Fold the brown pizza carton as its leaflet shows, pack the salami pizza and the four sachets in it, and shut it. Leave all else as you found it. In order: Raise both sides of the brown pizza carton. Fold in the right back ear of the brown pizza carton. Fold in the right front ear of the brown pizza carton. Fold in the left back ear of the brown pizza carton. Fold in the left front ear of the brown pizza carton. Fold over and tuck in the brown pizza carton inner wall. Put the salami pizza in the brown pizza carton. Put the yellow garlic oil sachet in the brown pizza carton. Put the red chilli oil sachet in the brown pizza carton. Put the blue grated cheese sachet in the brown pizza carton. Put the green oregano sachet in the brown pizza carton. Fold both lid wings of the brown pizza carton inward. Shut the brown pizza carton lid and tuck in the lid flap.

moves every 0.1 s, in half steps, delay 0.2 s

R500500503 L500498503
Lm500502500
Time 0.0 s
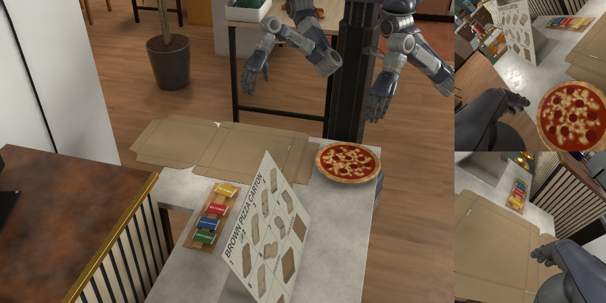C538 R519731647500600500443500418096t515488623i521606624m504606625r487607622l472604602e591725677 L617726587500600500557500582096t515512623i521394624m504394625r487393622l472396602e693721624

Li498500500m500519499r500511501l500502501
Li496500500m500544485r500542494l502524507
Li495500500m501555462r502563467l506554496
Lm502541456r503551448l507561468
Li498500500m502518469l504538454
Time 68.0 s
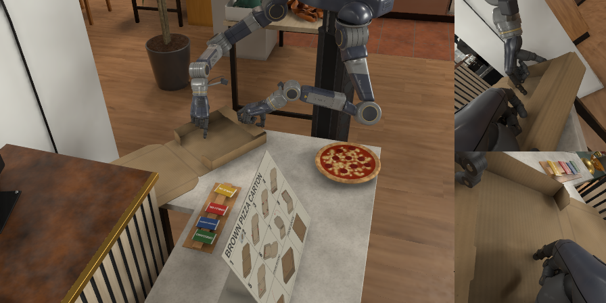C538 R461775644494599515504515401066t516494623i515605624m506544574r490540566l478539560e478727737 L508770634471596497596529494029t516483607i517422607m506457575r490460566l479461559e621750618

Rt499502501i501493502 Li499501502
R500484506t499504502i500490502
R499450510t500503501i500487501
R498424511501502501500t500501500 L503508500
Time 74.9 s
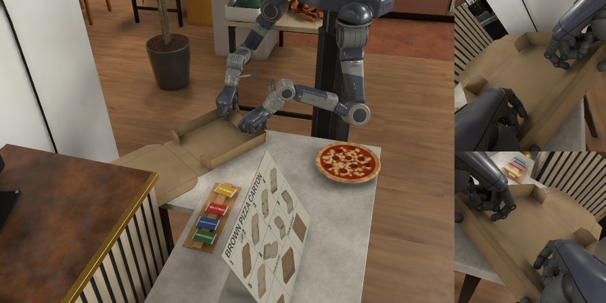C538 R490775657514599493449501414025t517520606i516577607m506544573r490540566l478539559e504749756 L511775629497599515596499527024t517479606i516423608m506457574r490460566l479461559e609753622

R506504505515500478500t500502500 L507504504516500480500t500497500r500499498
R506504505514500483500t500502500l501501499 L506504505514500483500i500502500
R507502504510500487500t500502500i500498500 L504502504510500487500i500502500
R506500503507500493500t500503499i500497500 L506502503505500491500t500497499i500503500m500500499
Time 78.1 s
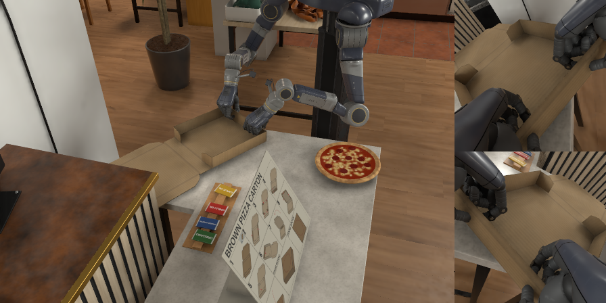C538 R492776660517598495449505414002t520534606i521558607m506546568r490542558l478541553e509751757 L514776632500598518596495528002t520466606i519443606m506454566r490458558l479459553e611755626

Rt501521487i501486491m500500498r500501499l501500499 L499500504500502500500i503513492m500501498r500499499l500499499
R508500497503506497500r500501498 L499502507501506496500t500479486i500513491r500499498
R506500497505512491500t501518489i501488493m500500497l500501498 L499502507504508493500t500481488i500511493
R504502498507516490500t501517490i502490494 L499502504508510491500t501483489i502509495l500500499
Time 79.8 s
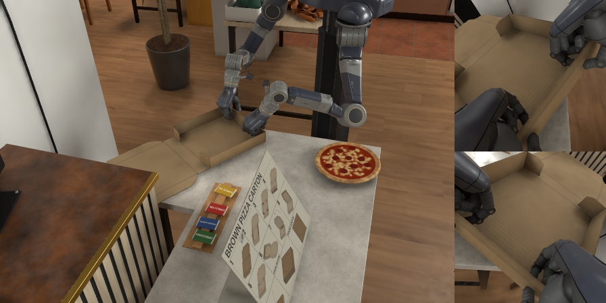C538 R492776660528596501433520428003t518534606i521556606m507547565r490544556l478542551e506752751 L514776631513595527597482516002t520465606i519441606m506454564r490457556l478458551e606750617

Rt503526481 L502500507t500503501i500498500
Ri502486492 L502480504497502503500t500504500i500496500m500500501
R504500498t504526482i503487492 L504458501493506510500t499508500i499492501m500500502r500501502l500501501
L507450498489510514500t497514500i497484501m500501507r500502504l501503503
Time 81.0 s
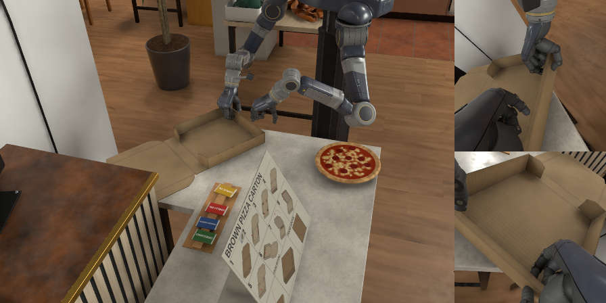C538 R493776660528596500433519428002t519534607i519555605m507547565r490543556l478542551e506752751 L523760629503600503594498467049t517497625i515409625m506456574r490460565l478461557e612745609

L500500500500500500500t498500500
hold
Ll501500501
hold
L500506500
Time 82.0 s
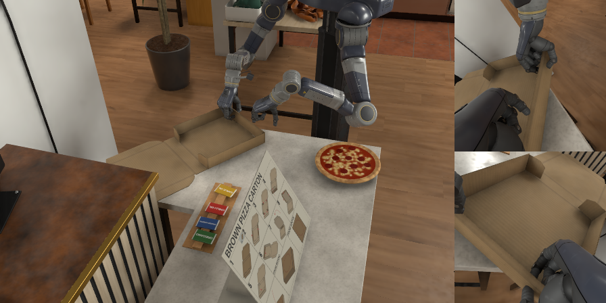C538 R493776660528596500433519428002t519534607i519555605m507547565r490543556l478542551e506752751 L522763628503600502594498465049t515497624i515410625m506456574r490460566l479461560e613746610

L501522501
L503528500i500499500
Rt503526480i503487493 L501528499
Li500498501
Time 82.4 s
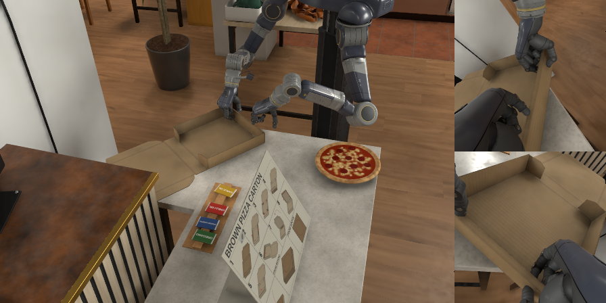C538 R493776660527596500433519428002t519534607i519555606m507547566r490543556l478542551e506752751 L522764628500600503594501465049t515497625i515411625m506456574r490460566l479461560e615747613

Li500498501
hold
Li500497501
hold
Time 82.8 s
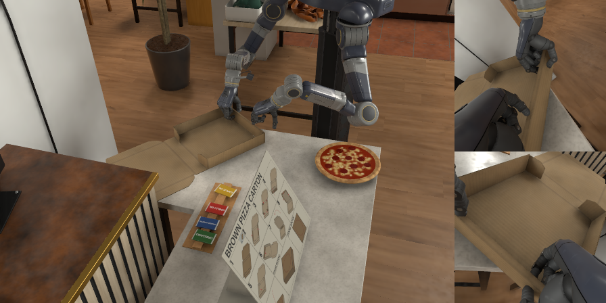C538 R493776660528596500433519428002t519535607i519556606m507548566r490543556l478542551e506752751 L522764628498600504594503465049t515497625i515411625m506456574r490460566l479461560e615748613

hold
Li500496500
Rt502519488i502490495m500499499
R500502500501500499500t501506497i501497499m500500499
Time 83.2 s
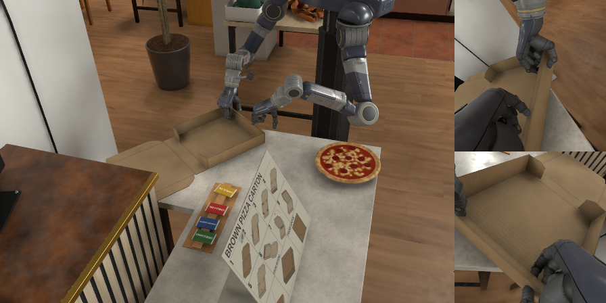C538 R493776660528596500433519428002t519535607i519556606m507548566r490543556l478542551e506752751 L522764628498600504594503465049t515497625i515411626m506456574r490460566l479461560e615748614

R500502500503500497500t500499500i500501500m500499500 Li501495499
R500502500503502497500t500498500i500502500m500499500
R500496500501500499500t500496500i499503500 Li501495499
R501478501497494503500t500495501i499505500r500500501
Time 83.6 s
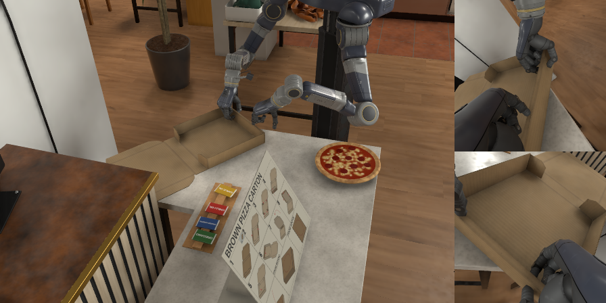C538 R493776660529596502434521428004t519533607i519557607m506548567r490543556l478542551e505751750 L522764628498600503594503465049t515497625i515410626m506456574r490460566l479461560e615748614

R503462503493490507500t498488500i498513501m500498503r500498503l500499501e487490507
R503456506492486512500t497485501i497520503r500498506l501498505 Li500495500
R503460508492478512500t496484509i497524515m500497506r500499504l500499504
R502466513492470512500t498484515i498519517r500500503l501499506
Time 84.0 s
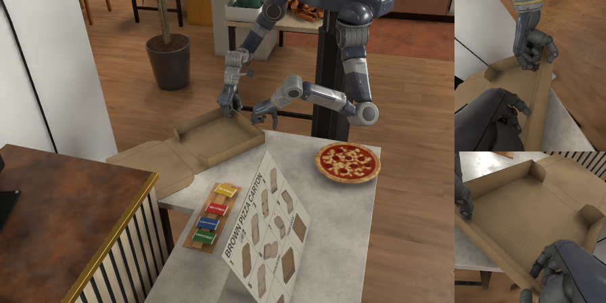C538 R494771660526597500437517425017t518524608i517566607m506546568r490542558l478541552e503750751 L522764627498600503594503465049t515497625i515409625m506456574r490460566l479461560e615748614

R501472517493464513500t500488514i500511512m500499503r500500502
R501476523496456513500i500504504r500500502l501499503
R499480527496450513500m500500501r500500502
R499484527496448513500t500498501r500500502l500500501e484476537
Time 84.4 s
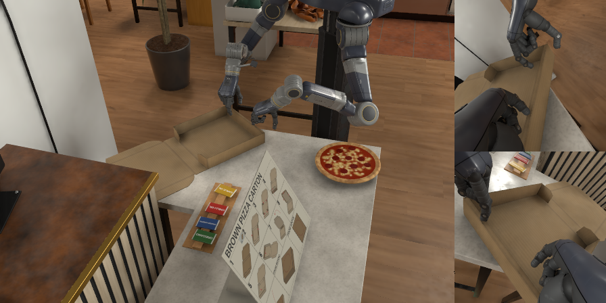C538 R494764663516599500456508411047t516505623i515590625m506544573r490541563l479540558e501747756 L522764628498600503594503465049t515497625i515409625m506456574r490460566l479461560e615748614

R499486524496452513500l500500501e484474534
R499494521498462511500t499499500e491482524
R500504514499474507500t499500500r500499501
R499512507500486503500
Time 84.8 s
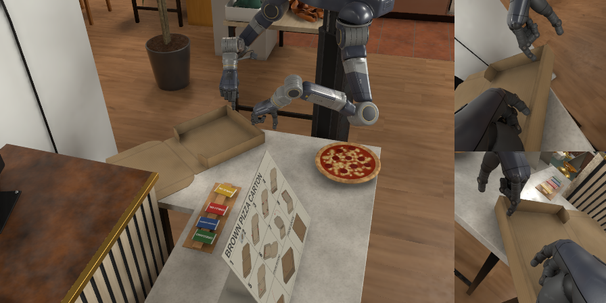C538 R494760669505600502490502400049t516503625i515591625m506544574r490541565l478539559e498742763 L522764628498600503594503465049t515497625i515410625m506456574r490460566l479461560e615748614

R499518501
R499520499
R499520499 Li501495501
R497518500
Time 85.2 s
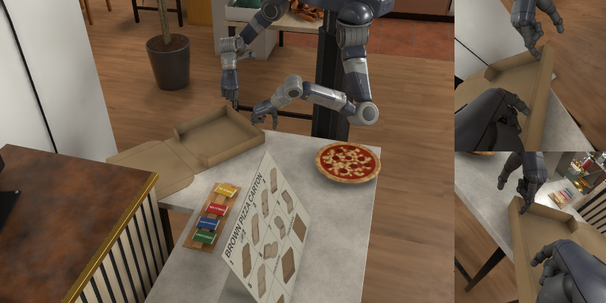C538 R494763670503600502500502400049t515503624i515591625m506544574r490540566l478539560e500743765 L522764628498600503594503465049t515497625i515410625m506456574r490460566l479461560e615748614

R499520501
R497520500i501500501
R496520502 Li501495499
Ri502501501 Li501496499
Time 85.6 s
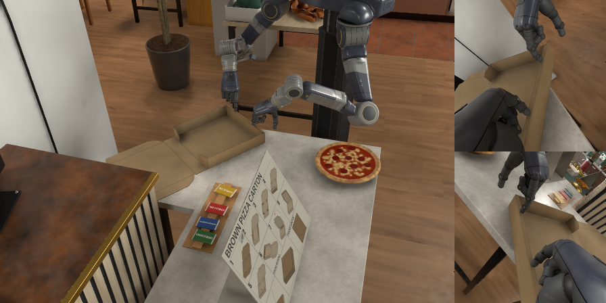C538 R494764670502600499500499400049t515503624i514590625m506544574r490540566l478539560e502744766 L522764628498600503594503465049t515497625i515409626m506456574r490460566l479461560e615748614

hold
Li501496499
hold
hold
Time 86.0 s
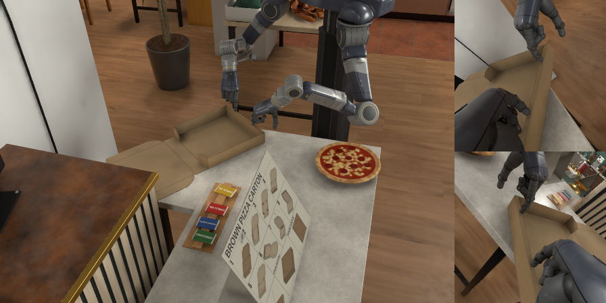C538 R494764670502600498499498400049t515503624i515590625m506544574r490540566l478539560e503744766 L522764628498600503594503465050t515497625i515409625m506456574r490460566l479461560e615748614

hold
R497506500 L499508501i502496500
R497492500i502501500 L499492501i502497500
R499476499 L497476503
R501460501503500500500i500501500 L501460501i499501500
R506446503i499500500 L504446504i499503500
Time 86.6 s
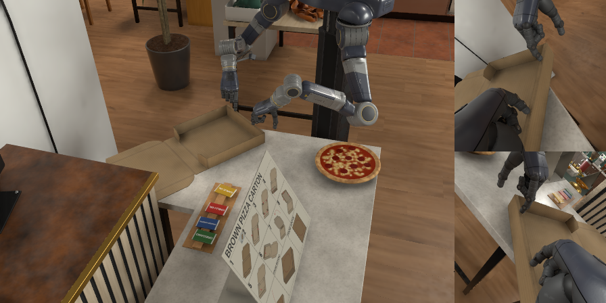C538 R493763670503600501499501400049t515503624i516591626m506544574r490540566l478539560e499743765 L522763627502600503594500465051t515497625i516406625m506456574r490460566l479461560e613746610

R506444503 L504442504i499503500
R501464501i499499500 L503462500e486476474
hold
L501500501
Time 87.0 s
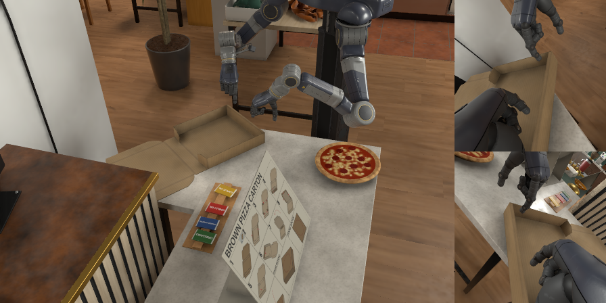C538 R494752670503600501499501400049t515503624i516591626m506544574r490540566l478539560e493739762 L522752628502600502594498465050t515497625i515409625m506456574r490460566l479461560e609741604

hold
hold
hold
hold
L500502500
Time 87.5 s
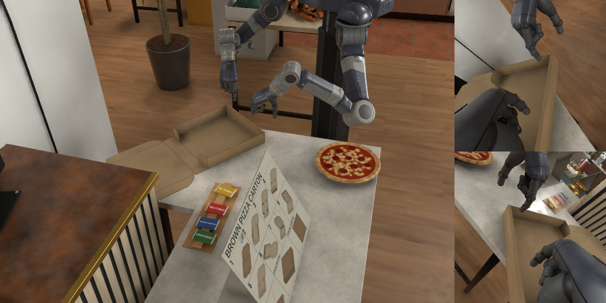C538 R493752670503600502499502400049t515503624i515591626m506544574r490540566l478539560e493739762 L522752628503600502594498465050t515497625i515409625m506456574r490460566l479461560e609741604

hold
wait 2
R501500501 B500501504
B501505515
B503510530
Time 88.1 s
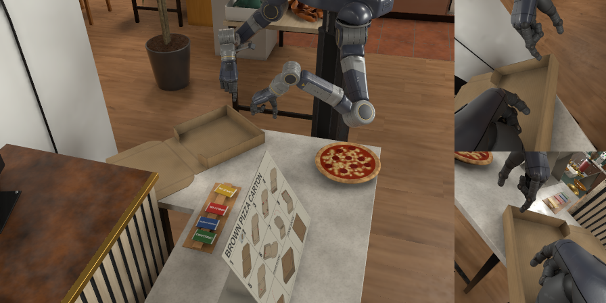C538 R493752670503600502500502400049t515503624i515591626m506544574r490540566l478539560e493739762 L522752627503600502594498465050t515497625i515409625m506456574r490460566l479461560e609741604

B504514544
B504518556
B504521565
B504522569
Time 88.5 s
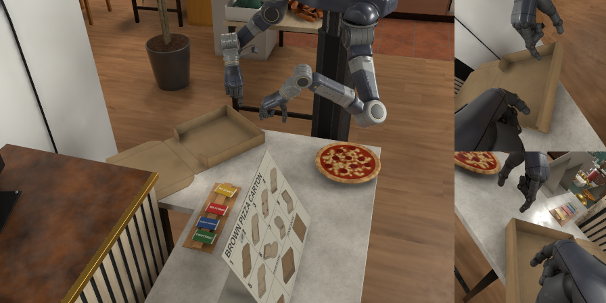C538 R502752653503600502512502401049t515503624i515591626m506544574r490540566l478539560e490739744 L536752614503600503597498477050t515497625i515409625m506456574r490460566l479461560e625741602

B504522570
B504521567
B504519560
B504515549
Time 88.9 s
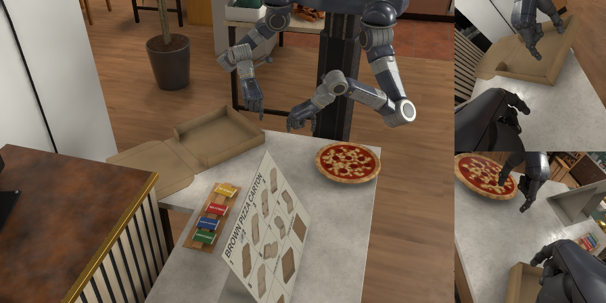C538 R521752627502600503533502405049t515503624i515591626m506544574r490540566l478539560e490739714 L562752597502600503600498498050t515497625i515409625m506456574r490460566l479461560e652741604

B503511535
B501506520
hold
hold
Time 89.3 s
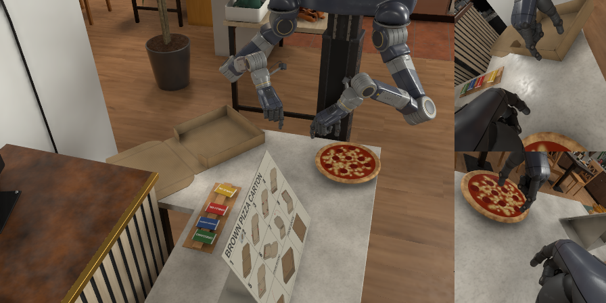C538 R533752615502600503543502410049t515503624i515591626m506544574r490540566l478539560e492739698 L578752589501600504600498509050t515497625i515409625m506456574r490460566l479461560e666741607

hold
hold
L503500500
hold
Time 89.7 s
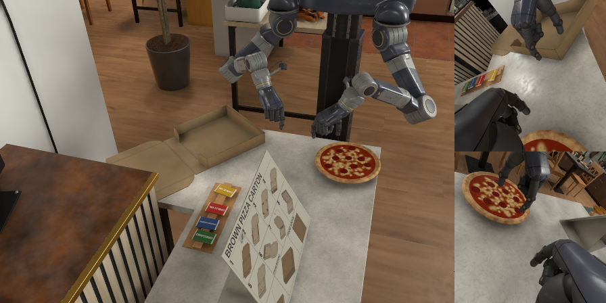C538 R532752615502600503543502410049t515503624i515591626m506544574r490540566l478539560e492739698 L577752590502600503600498509050t515497625i515409625m506456574r490460566l479461560e665741607

hold
hold
R530510465500514494500t500503497i500495493 L546508489502506510500t501497498i500507492
R560522427501526490500t501509490i500489484 L593518475503510520500t501492491i500513482
R574528413502530489500t501512483i501489483 L612520465505510524500t501488483
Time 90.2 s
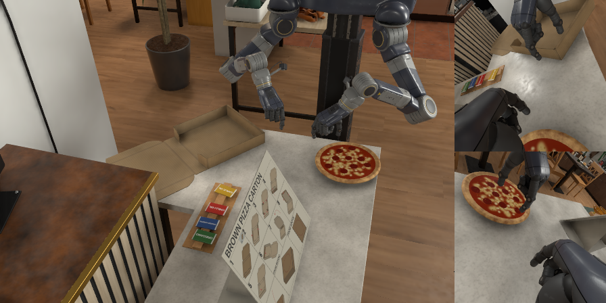C538 R533752615503600503542501409049t515503624i515590626m506544574r490540566l478539560e493739695 L578752590501600503600499508049t515497624i515409625m506456574r490460566l479461560e668742610

R571526413501532490500t501511491i501496498 L611520467505512521500i500502493
R570526414500532489500t499513496i501490498m500500498r500500498l501500498e533504418 L609522468505514521500t499497492i500500498
R568528416498532487500t499500498i500500499m500499500r500500501l501500500e536500421 L608522470505512521500t499500501i500502499
R568528416500534489500t500507497i501491493m500500499r500500499l500500499 L608522470505512521500t499497501i501507497m500500498r500500498l500500498
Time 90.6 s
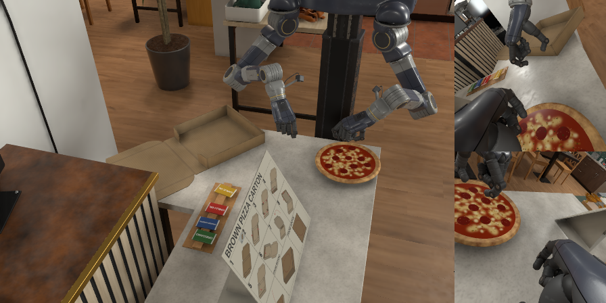C538 R549758596512599503520501402029t517517611i516579613m506544574r490540566l478539559e499741676 L601757583484599507599516501031t516484609i516421609m506456574r490460566l479461560e676749629

R564524420500532489500t501515495i502486493m500500497r500500497l500500498 L601520471503512520500t500498499i500501500m501500500r499500500l500500499e526488508
R542514449498518493500t500496497i500504498m500500501r500500501l500500501 L565512481502508513500t501494497i501503499m500500498r500500498l500500499e521486498
Rr500500502 Lt501501498i500497501m500500501r500500501l500500501
R499498501497502500500r500500502
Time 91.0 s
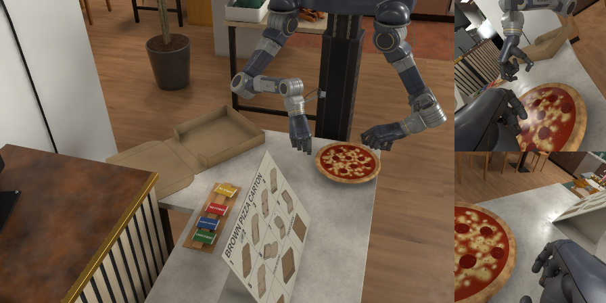C538 R563764578520598501499501400010t516529608i518565606m506544572r490540564l479539558e507740662 L622761576470595512595531493027t515483609i516425607m507456573r490460565l479461558e681748634

Rt500495500
hold
R501504501 L500502500
R500524500 L497522500501500499500
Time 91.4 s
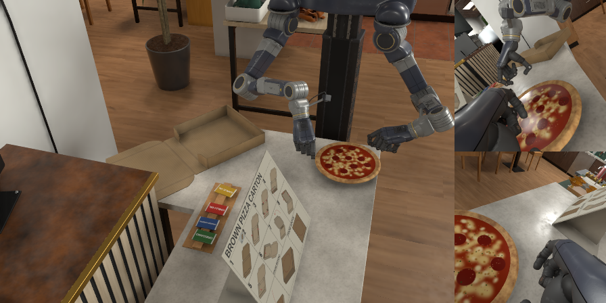C538 R563764578521598499497500400029t516516607i516578607m506543574r490540566l479539560e507741662 L623761576469594512595532492029t516483607i516423608m506456574r490460566l479461559e681747633

R500544500 L493542502
R500548500 L492548503
R501542501499502499500 L493542502
R501534501 L496534502
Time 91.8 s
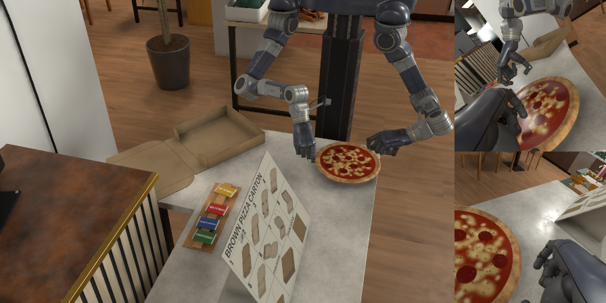C538 R564770577521598500497500400029t516516607i516578607m506543574r490540566l479539560e509744665 L622768576470594513595531493029t516484607i516423608m506456574r490460566l479461559e678749635

R504528501 L496528502
R513516501 L487516502
R521506501e502496489 L477504504
R521498501 L475498504
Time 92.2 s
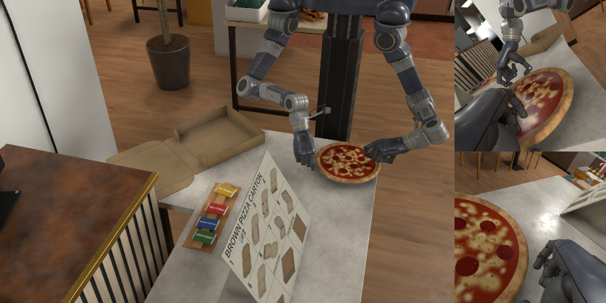C538 R565778577521598499496500400029t516516607i516578607m506543574r490540566l479539560e511746667 L621775576470594513595531493029t516484607i516423608m506456574r490460566l479461559e676751636

R518496501 L480496503
R516494504 L486494503
R511490505t503500500i500499500 L492490503500500500500t499498499
R511482505 L493482504i499499500
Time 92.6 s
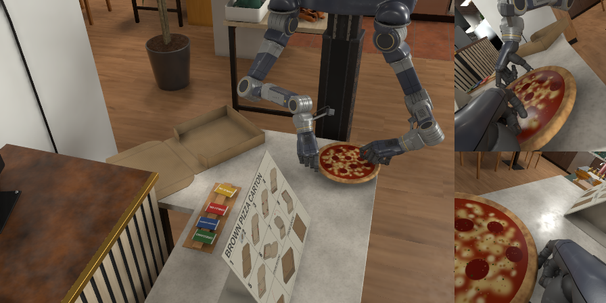C538 R568778576521598499496500400030t514516607i516579607m506543574r490540566l479539560e511745665 L617775576470595513595531493032t517486608i516423608m506456574r490460566l479461559e675751635

R510478504t504500500 L493478504t498496498
R510470504i500498500 L492470503e511490488
R509460505t504500500 L492460503t498495498
R511444505t505500500 L493446504t498495498
